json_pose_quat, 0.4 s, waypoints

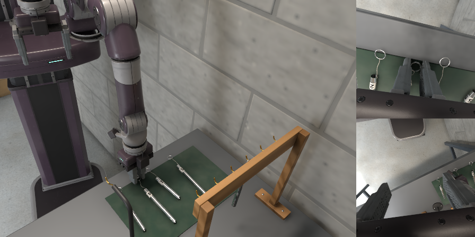R 283 53 378, 0 0 -100, 0 100 0, 94. L 463 228 21, 6 0 -100, -34 94 -1, 19. Base. Camera 1062 65 810, -68 33 -66, 38 92 6
{"right": {"position": [0.283, 0.053, 0.378], "rotation": [0.001, 0.000, -1.000, 0.001], "gripper": 0.094}, "left": {"position": [0.463, 0.228, 0.021], "rotation": [0.028, -0.171, 0.985, -0.003], "gripper": 0.019}, "base": [0.000, 0.000, 0.000]}

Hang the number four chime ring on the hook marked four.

{"right": {"position": [0.282, 0.053, 0.378]}, "left": {"position": [0.488, 0.236, 0.089], "rotation": [0.267, -0.204, 0.942, -0.028], "gripper": 0.015}}
